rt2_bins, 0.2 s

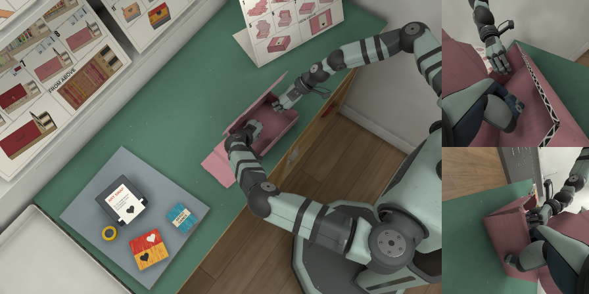R 557 -127 831, 43 3 -90, 6 100 6, 6, tips 12 28 104, 18 47 104, 4 47 104, -11 46 103. L 561 10 813, 2 -20 -98, -13 97 -20, 0, tips 18 -37 68, 15 -38 104, 5 -37 62, -9 -34 56. Base. Camera 238 537 2119, 28 -29 -92, -78 -62 -4

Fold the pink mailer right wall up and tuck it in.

0 131 128 129 139 109 121 255 128 127 129 128 129 128 128 128 128 128 128 128 128 128 128 128 128 128 255 128 128 128 128 128 128 128 128 128 128 128 128 128 128 128
